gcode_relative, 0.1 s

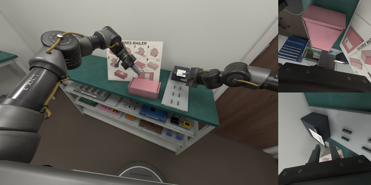R 683 -240 105, 80 26 -54, -59 16 -79, 30. L 656 66 132, -20 -68 -71, 97 -23 -5, 0. Base. Head 6 46. Camera 131 8 485, 70 7 -71, 11 -99 0

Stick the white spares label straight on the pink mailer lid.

T1 G91 G1 X9.5 Y-0.6 Z-2.4
T2 G91 G1 X0.0 Y0.0 Z0.0 A0.0 B0.0 C0.0 S0.4
